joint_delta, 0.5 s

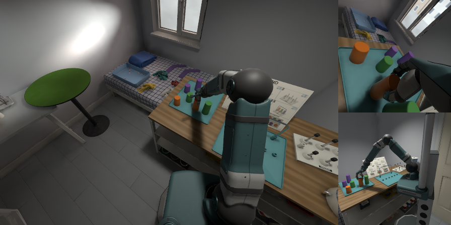R joints -9 37 102 4 0, 660 106 101, 0 0 -100, 99 14 0, 44, tips 15 16 125, 24 75 125, 7 75 125. Torso joints 621. Base. Camera 13 188 765, 60 12 -79, 20 -98 0

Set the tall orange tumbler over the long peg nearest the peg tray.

R503455491554500483t501514498i500495499m500495499 B500500500
